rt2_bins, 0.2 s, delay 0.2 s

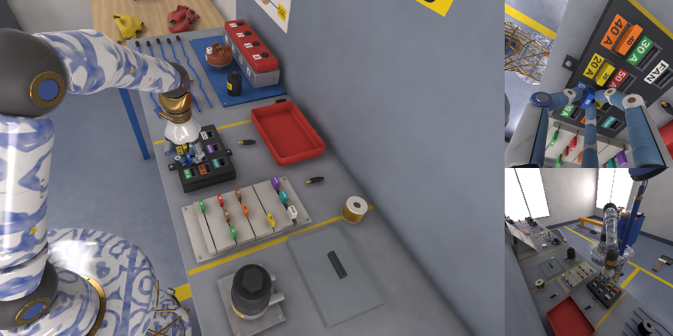R 314 372 54, 2 0 -100, 97 23 2, 19, tips 0 -19 145, 12 11 144, -12 11 144. Camera 384 -188 677, 13 62 -77, 99 -14 5

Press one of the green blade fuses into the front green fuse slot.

0 130 120 141 128 128 128 207 128 128 128 128 128 128 128 128 128
